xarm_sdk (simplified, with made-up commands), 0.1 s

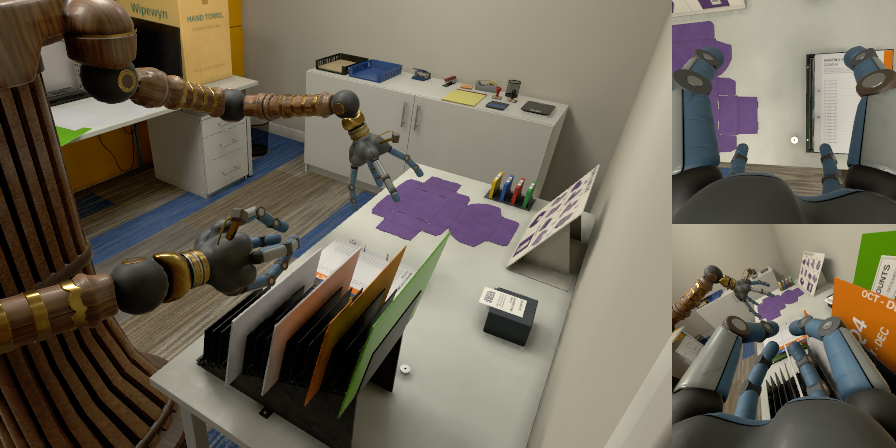R 661 9 396, 36 91 -18, 30 -29 -91, 28, tips 0 -24 179, 24 0 179, 0 24 179, -24 0 179. L 720 608 238, 54 0 -84, 44 -86 28, 195, tips 0 110 179, 110 0 179, 0 -110 179, -110 0 179. Base. Camera 988 -654 896, -27 81 -53, 93 35 6
right.set_servo_cartesian([660.8, 9.3, 396.3, -101.0, -22.2, -17.4])
right.set_gripper_position(121)
right.move_thumb(0.0, -23.6, 179.0)
right.move_index(23.9, -0.4, 178.6)
right.move_middle(-0.1, 23.9, 178.7)
right.move_ring(-24.1, -0.5, 179.3)
left.set_servo_cartesian([720.2, 608.2, 238.5, 161.7, -27.3, 35.7])
left.set_gripper_position(850)
left.move_thumb(0.0, 109.9, 178.5)
left.move_index(109.8, 0.0, 178.8)
left.move_middle(0.0, -109.8, 178.8)
left.move_ring(-109.8, 0.0, 178.8)
base.move(0.0, 0.0, 0.0)

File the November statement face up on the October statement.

right.set_servo_cartesian([676.9, -39.5, 402.0, -105.6, -28.2, -9.9])
right.set_gripper_position(120)
right.move_thumb(0.0, -23.5, 178.9)
right.move_index(23.8, -0.3, 179.4)
right.move_middle(-0.1, 24.2, 179.1)
right.move_ring(-24.0, -0.5, 179.3)
left.set_servo_cartesian([720.5, 608.1, 238.4, 161.8, -27.3, 35.6])
left.move_thumb(0.0, 109.8, 178.8)
left.move_index(109.9, 0.0, 178.8)
left.move_middle(0.0, -109.9, 178.8)
left.move_ring(-109.9, 0.0, 178.8)
base.move(0.0, -0.1, 0.0)
